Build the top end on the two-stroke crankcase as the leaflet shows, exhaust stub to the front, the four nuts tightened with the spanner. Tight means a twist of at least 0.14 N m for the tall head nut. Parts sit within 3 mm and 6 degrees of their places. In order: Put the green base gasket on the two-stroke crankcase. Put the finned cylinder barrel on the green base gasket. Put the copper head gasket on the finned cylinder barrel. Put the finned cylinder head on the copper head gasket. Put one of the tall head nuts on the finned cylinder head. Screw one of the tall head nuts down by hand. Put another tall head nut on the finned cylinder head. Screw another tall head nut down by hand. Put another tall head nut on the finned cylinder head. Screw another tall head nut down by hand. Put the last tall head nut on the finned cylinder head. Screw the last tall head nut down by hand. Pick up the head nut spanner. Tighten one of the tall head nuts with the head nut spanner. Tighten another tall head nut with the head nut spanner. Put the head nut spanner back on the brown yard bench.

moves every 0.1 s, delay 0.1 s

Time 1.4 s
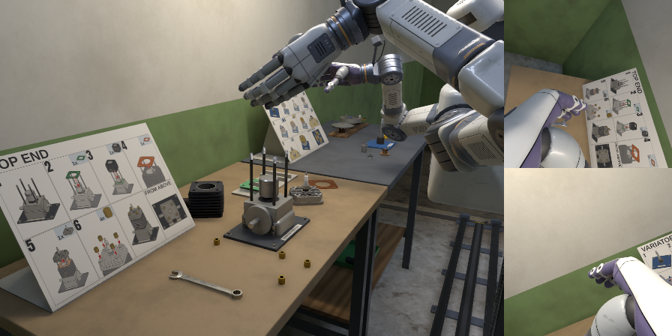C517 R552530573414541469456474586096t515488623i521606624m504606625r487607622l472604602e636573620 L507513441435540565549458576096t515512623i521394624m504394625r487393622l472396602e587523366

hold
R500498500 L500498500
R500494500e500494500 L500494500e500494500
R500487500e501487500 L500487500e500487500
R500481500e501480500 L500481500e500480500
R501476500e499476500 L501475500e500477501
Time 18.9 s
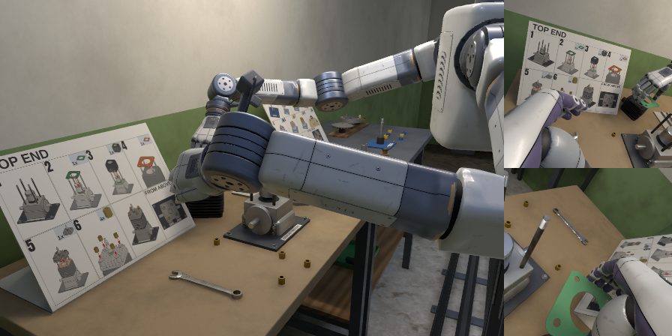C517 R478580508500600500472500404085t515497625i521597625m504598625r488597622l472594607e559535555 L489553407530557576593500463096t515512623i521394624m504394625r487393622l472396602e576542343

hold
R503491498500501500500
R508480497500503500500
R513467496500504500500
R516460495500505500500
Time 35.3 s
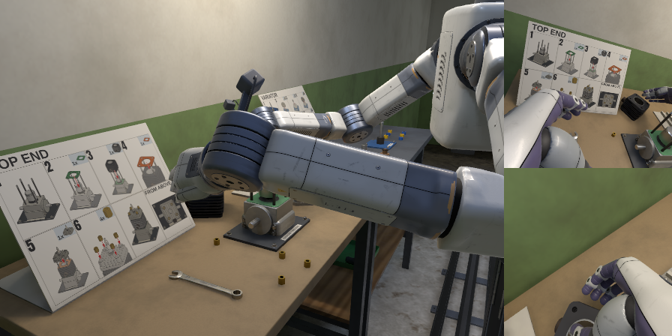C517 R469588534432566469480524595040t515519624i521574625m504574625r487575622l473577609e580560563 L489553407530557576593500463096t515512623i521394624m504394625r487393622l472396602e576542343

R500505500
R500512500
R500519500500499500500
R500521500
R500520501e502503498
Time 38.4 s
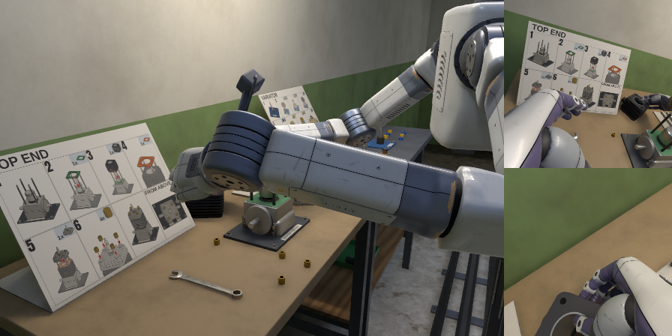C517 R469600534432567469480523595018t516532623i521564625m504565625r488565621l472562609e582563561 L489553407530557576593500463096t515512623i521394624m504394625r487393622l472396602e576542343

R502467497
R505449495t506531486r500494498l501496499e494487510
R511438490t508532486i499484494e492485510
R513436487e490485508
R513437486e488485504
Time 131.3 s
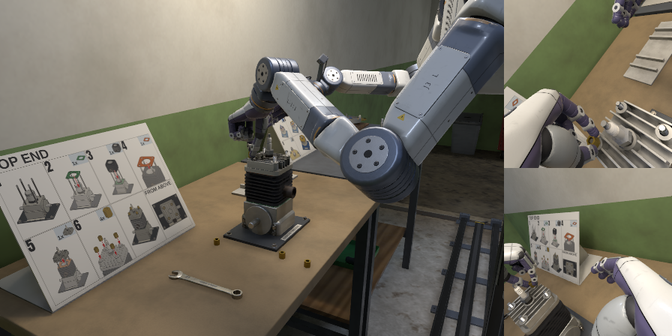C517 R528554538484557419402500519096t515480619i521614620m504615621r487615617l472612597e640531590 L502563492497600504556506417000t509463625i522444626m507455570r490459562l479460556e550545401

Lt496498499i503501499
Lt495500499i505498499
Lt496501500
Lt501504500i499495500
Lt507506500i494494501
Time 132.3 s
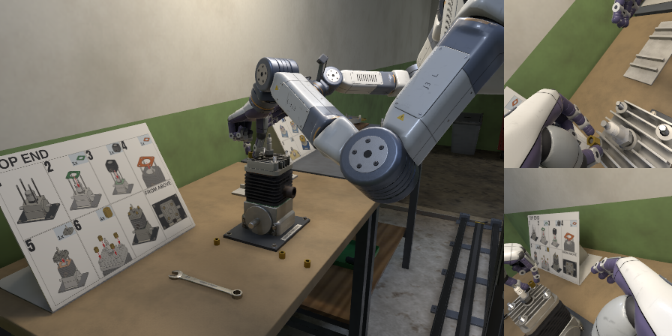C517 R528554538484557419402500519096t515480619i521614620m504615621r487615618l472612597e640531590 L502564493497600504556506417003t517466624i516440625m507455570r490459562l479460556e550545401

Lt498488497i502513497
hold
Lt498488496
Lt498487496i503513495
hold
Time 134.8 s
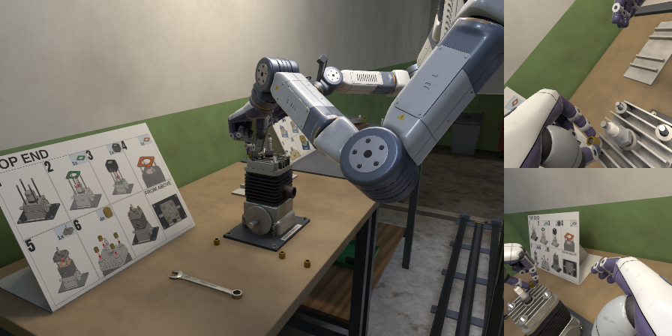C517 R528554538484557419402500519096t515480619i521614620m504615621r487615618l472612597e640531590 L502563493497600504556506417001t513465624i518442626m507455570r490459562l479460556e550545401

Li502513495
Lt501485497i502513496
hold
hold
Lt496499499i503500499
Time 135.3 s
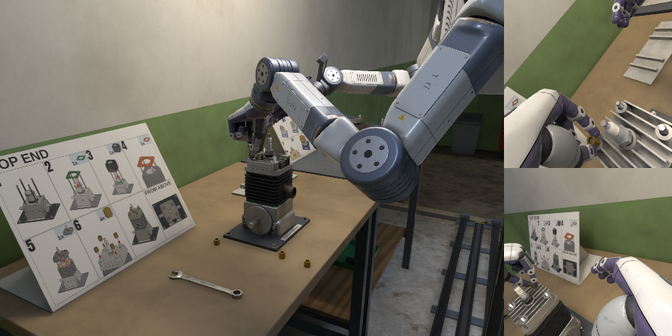C517 R528554538484557419402500519096t515480619i521614620m504615621r487615618l472612597e640531590 L502563492497600504556506417000t508462624i523445626m507455570r490459562l479460556e550545401

Lt495501499i505498499
Lt497502500i504497500
Lt502505500i499495500
Lt508506500i492494500
Lt512505500i489495500
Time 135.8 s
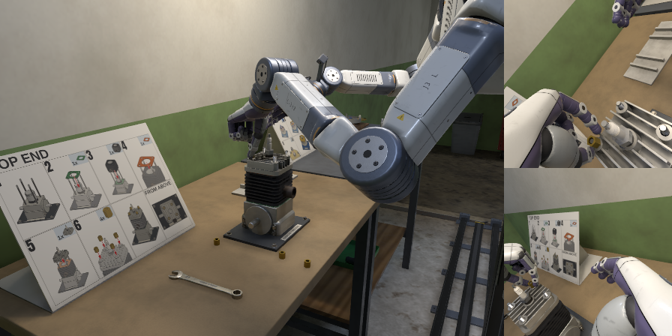C517 R528554538484557419402500519096t515480619i521614620m504615621r487615618l472612597e640531590 L502564492497600504556506417003t507466624i524440625m507455570r490459562l479460556e550545401

Lt510502500i491498500
Lt505496499i496504499
Lt502489498i500511498
Lt501486497i502514497
Lt498488497i502513497
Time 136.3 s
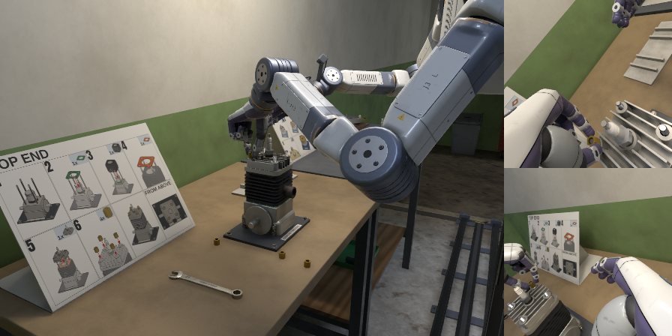C517 R528554538484557419402500519096t515480619i521614620m504615621r487615617l472612597e640531590 L502564492497600504556506417002t517465624i516441625m507455570r490459562l479460556e550545401

hold
L500501500t498488496i503513496
Lt498487496
Lt499486496i504513495
hold
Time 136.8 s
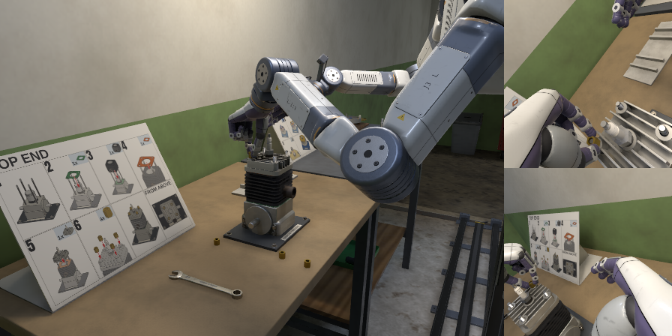C517 R528554538484557419402500519096t515480619i521614620m504615621r487615618l472612597e640531590 L502563493497600505556506417001t512464624i519442626m507455570r490459562l479460556e550545401

Lt501485497i502513496
hold
hold
Lt497498500i502501500
Lt495500499i504499499
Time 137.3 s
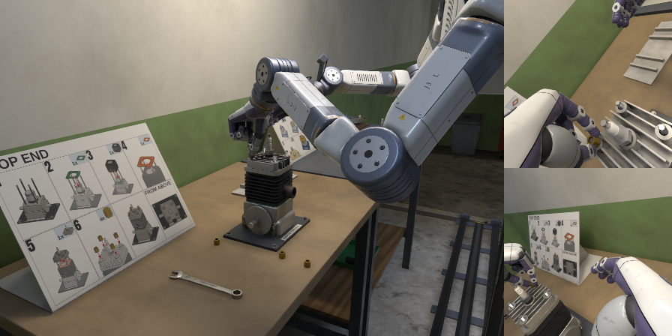C517 R528554538484557419402500519096t515480619i521614620m504615621r487615618l472612597e640531590 L502563492497600504556506417000t508462624i523444626m507455570r490459562l479460556e550545401

Lt496501499i505498499
Lt500503500i501496500
Lt506506500i495494500
Lt511506500i490494500
Lt511504500i490496500
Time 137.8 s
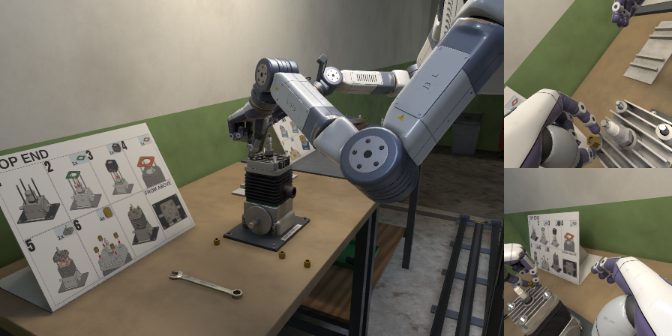C517 R528554538484557419402500519096t515480619i521614620m504615621r487615618l472612597e640531590 L502564492497600504556506417005t510467624i522439625m507455570r490459562l479460556e550545401

Lt507499499i494502500
Lt503492498i498509498
Lt501487497i501514497
Lt498487497i502513497
hold
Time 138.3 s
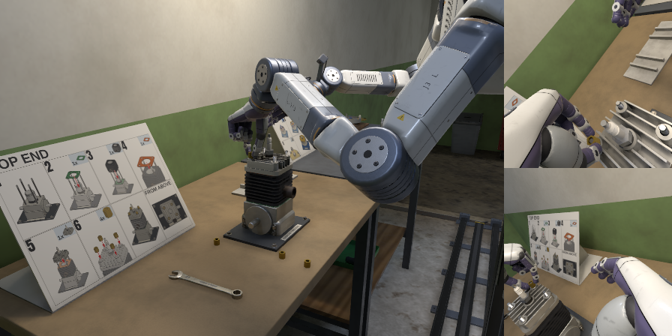C517 R528554538484557419402500519096t515480619i521614620m504615621r487615618l472612597e640531590 L502564492497600504556506417001t516465624i516441625m507455570r490459562l479460556e550545401

Lt498488497i503512496
Li503513496
Lt499487496
Lt500486496i503513495
Li503513496
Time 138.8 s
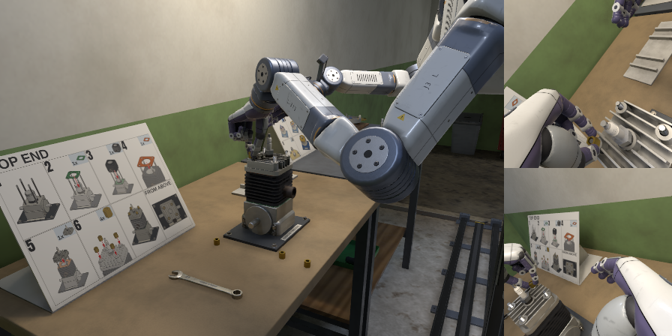C517 R528554538484557419402500519096t515480619i521614620m504615621r487615618l472612597e640531590 L502564492497600504556506417000t512464624i519442626m507455570r490459562l479460556e550545401

Lt501485497
Li500513496
Lt497497500i501501500
Lt496499500i503499500
Lt496501500i504498500
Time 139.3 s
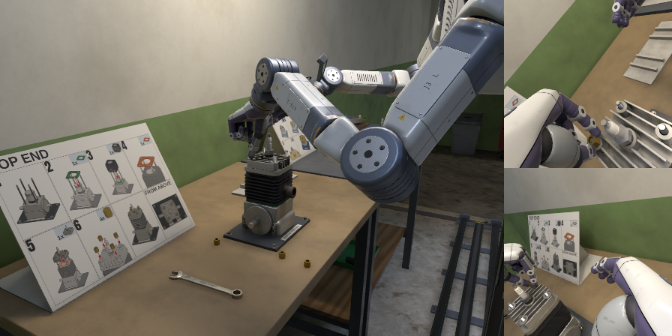C517 R528554538484557419402500519096t515480619i521614620m504615621r487615618l472612597e640531590 L502564492497600504556506417000t506462624i525444626m507455570r490459562l479460556e550545401

Lt498502499i502497499
Lt503505500i497495500
Lt509506500i492494500
Lt512505500i489495500
Lt509501499i492499499
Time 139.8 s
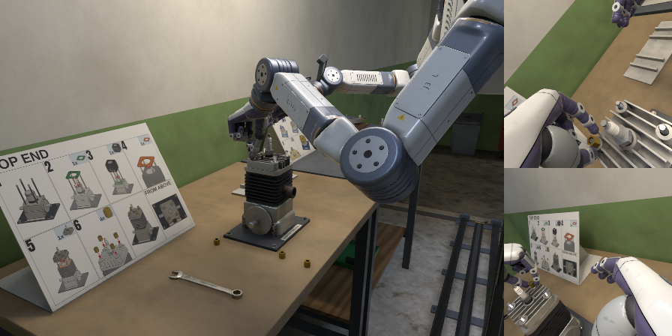C517 R528554538484557419402500519096t515480619i521614620m504615621r487615618l472612597e640531590 L502564492497600504556506417006t512468624i520438626m507455570r490459562l479460556e550545401

Lt505495499i497506499
Lt502489498i501512498
Lt501486497i502514497
Lt498488497
Li502512496
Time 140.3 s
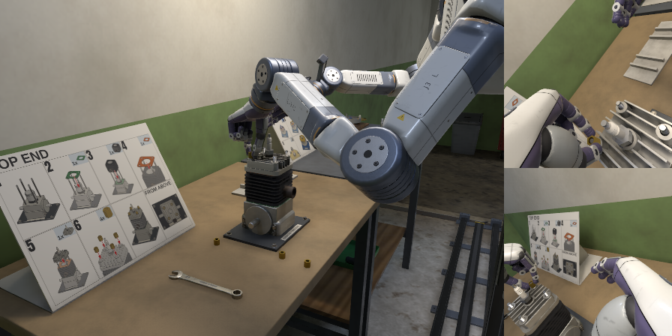C517 R528554538484557419402500519096t515480619i521614620m504615621r487615618l472612597e640531590 L502564492497600504556506417001t516465624i516441626m507455570r490459562l479460556e550545401

Lt498488496
Lt498487496i503513495
hold
Lt499486497i503513496
Lt500485497i502513496
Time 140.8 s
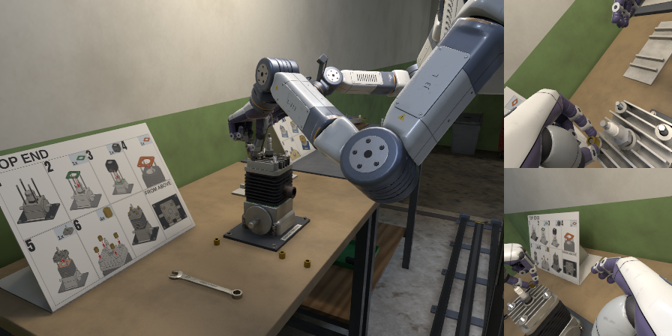C517 R528554538484557419402500519096t515480619i521614620m504615621r487615618l472612597e640531590 L502564493497600504556506417000t512464624i519443625m507455570r490459562l479460556e550545401

Li502513496
hold
Lt497498499i504501499
Lt495501500i505498500
Li504497500
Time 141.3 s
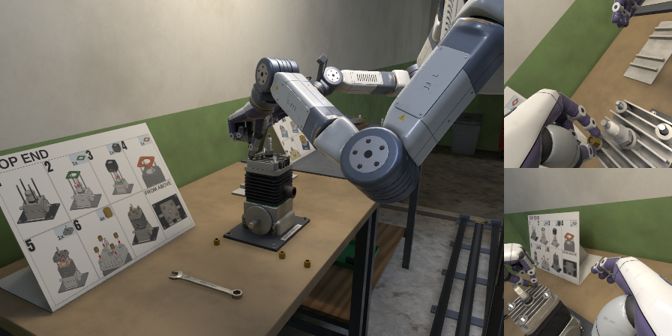C517 R528554538484557419402500519096t515480619i521614620m504615621r487615618l472612597e640531590 L502564492497600504556506417000t506462624i526444625m507455570r490459562l479460556e550545401

Lt501504500i500495500
Lt507506499i493494500
Lt511506499i489495500
Lt510503499i490498500
Lt507497499i495503499
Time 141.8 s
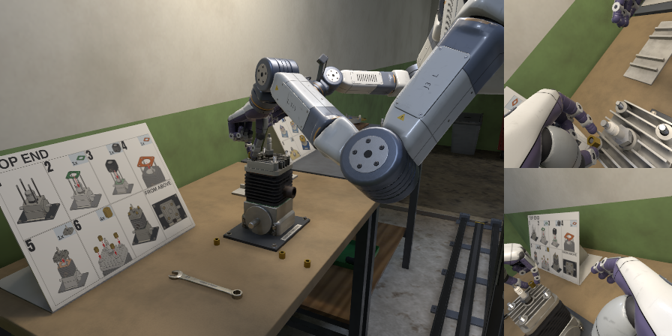C517 R528554538484557419402500519096t515480619i521614620m504615621r487615618l472612597e640531590 L502564492497600504556506417007t514468623i517437625m507455570r490459562l479460556e550545401

Lt503490498i500510498
Lt501486497i502514497
Lt498488498i502513497
hold
Lt498488497i502513496
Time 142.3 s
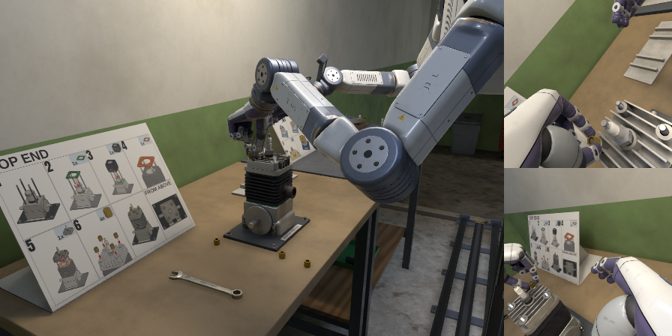C517 R528554538484557419402500519096t515480619i521614620m504615621r487615618l472612597e640531590 L502564492497600505556506417001t515465624i516441626m507455570r490459562l479460556e550545401

Li503513496
Lt499487496
Lt499486496i503513495
Li502513496
Lt501485497i502513496
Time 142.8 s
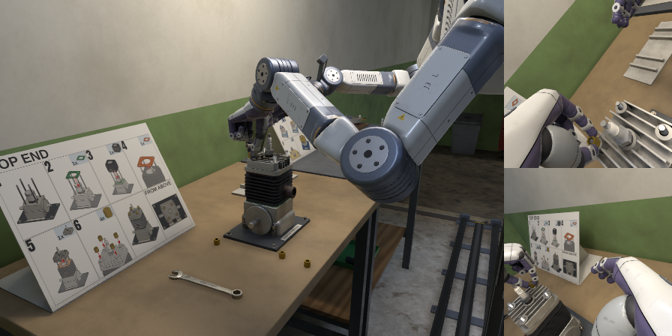C517 R528554538484557419402500519096t515480619i521614620m504615621r487615617l472612597e640531590 L502564492497600504556506417000t510464624i521443626m507455570r490459562l479460556e550545401

hold
Lt497497500i503502500
Lt496500499i504499499
Lt495501499i504498499
L500501501t499503499i501496499
